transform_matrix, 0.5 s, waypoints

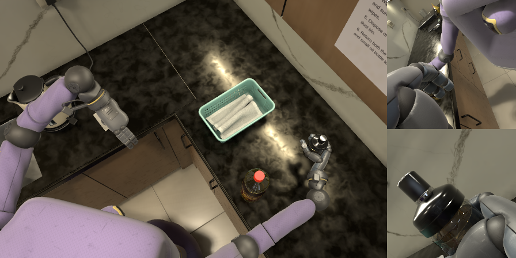R 622 -567 111, 73 68 -5, 68 -74 -1, 20, tips 17 16 106, 26 51 104, 7 51 104. L 450 14 303, 0 0 -100, 49 87 0, 83, tips 17 11 104, 26 -92 107, 7 -92 107. Camera 203 -340 1108, 35 17 -92, 24 -97 -8
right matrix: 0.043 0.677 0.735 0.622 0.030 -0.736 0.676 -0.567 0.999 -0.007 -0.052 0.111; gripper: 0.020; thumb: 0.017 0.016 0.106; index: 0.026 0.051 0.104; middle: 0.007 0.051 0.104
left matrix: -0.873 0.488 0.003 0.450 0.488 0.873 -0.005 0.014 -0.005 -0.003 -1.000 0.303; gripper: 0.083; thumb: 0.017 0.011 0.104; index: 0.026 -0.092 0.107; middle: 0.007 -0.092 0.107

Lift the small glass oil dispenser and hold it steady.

right matrix: 0.028 0.796 0.604 0.513 0.037 -0.605 0.795 -0.539 0.999 0.000 -0.046 0.147; gripper: 0.005; thumb: 0.018 0.036 0.103; index: 0.026 0.033 0.094; middle: 0.007 0.042 0.101
left matrix: -0.776 0.630 0.000 0.450 0.630 0.776 -0.002 0.014 -0.001 -0.001 -1.000 0.291
